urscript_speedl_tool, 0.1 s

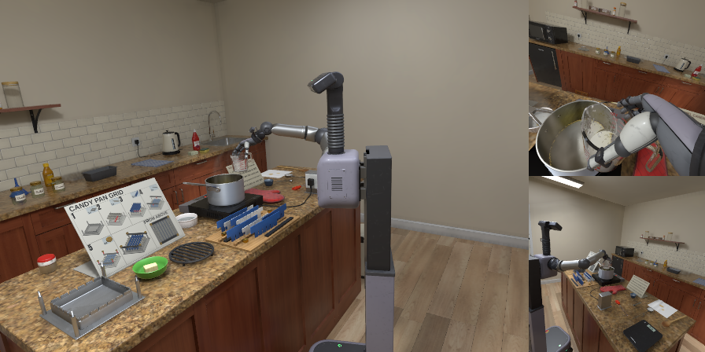R -157 371 1848, -45 80 -40, -68 -2 73, 81, tips 11 -11 103, 18 90 104, 3 87 106, -10 83 104. Base. Camera 657, -2 26 97, 100 8 0

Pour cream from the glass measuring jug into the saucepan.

speedl(in_tool([0.038, 0.045, -0.095, -0.03, 0.60, 0.00]), a=5)
rq_move(27)
set_thumb([0.000, 0.000, 0.000])
set_index([0.000, 0.000, 0.000])
set_middle([0.000, 0.000, 0.000])
set_ring([0.000, 0.000, 0.000])
set_base([0.000, 0.000, 0.00])
